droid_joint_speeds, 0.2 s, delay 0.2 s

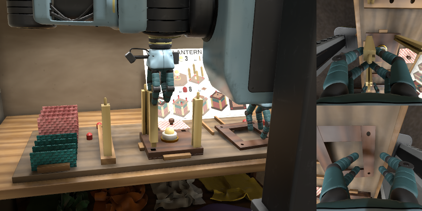R joints 102 34 -128 123 -101 58 79, 350 -114 69, 2 0 -100, -98 -19 -2, 46, tips 19 -31 131, 19 31 131, -19 31 131, -19 -31 131. L joints 93 70 -96 142 88 -87 -105, 317 206 190, 0 0 -100, 100 7 0, 16, tips 18 16 131, 19 -16 131, -19 -6 128, -19 6 128. Torso joints 733. Base. Camera -502 333 414, 95 -14 -28, -15 -99 0

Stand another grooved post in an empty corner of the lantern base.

[0.00, 0.00, 0.00, 0.00, 0.00, 0.00, 0.00, 0.59, 0.000, 0.000, 0.000, 0.000, 0.000, 0.000, 0.000, 0.000, 0.000, 0.000, 0.000, 0.000, -0.05, 0.00, -0.03, -0.01, -0.07, 0.04, 0.03, 0.99, 0.000, 0.000, 0.000, 0.000, 0.000, 0.000, 0.000, 0.000, 0.000, 0.000, 0.000, 0.000, 0.000, 0.000, 0.000, 0.00]
